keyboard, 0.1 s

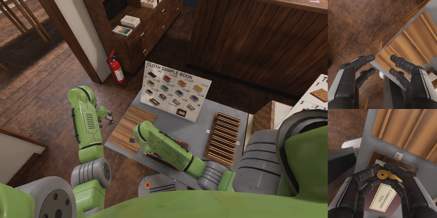R -76 780 197, 0 100 0, 2 0 100, 5, tips 18 -11 147, 18 10 147, -18 11 147, -18 -10 147. L -334 706 322, 0 100 1, 95 0 32, 34, tips 18 25 147, 18 -25 147, -18 -25 147, -18 25 146. Base. Head -10 60. Camera 1654, 0 87 50, 100 0 0

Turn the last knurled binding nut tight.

R> r1 e1 x5 thumb 0 3 0 index 0 -4 0 middle 0 -2 0 ring 0 4 0
